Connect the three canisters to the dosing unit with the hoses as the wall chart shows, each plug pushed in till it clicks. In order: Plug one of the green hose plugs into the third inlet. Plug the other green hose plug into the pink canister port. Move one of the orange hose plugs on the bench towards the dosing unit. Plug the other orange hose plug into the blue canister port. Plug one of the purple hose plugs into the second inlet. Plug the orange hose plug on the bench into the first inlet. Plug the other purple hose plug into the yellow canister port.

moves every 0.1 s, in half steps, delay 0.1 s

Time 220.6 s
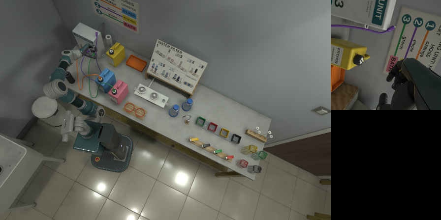C569 R409823473589545501501496600017t517525607i517570608m506543574r490540566l478539559e376771371

R481496494501508507500
hold
hold
hold
hold
hold
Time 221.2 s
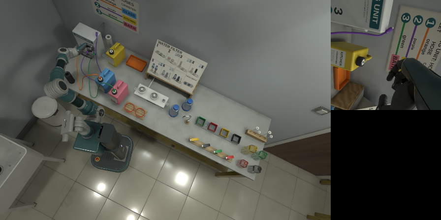C569 R406823472587549497506496600018t517523606i517570608m506543574r490540566l478539559e375771371

R504498497
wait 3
B500500496
B498500486
B496500471
B494500456
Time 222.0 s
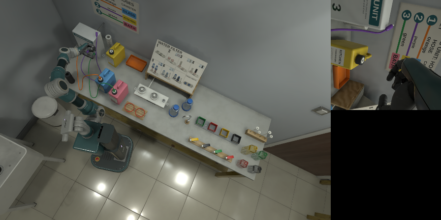C569 R412822473587548494509496599018t517523606i517570608m506543574r490540566l478539559e378771373

B492500443
B491500433
B490500426
B490500424
R499498497 B490500425
